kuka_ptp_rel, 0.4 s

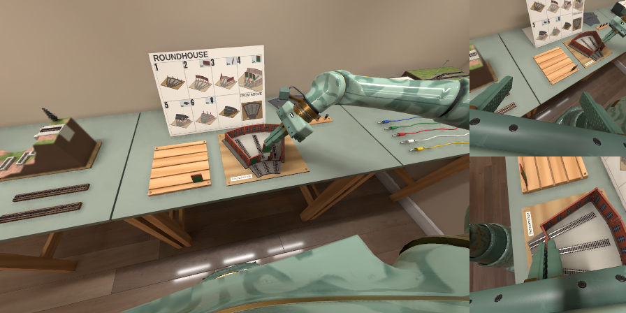R joints 98 67 -100 112 -81 64 -71, 444 -211 111, 4 61 -79, 100 -6 0, 3. L joints 69 123 -44 132 -53 62 -54, 337 348 324, 54 -54 -64, -71 -70 -1, 110. Torso joints 326. Base. Camera 143 -19 475, 59 -16 -79, -25 -97 0

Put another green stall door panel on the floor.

R: PTP_REL {A1 -3.73, A2 -0.83, A3 -0.76, A4 -1.22, A5 -0.39, A6 -3.67, A7 -0.84}
R: GRIP(0.0)
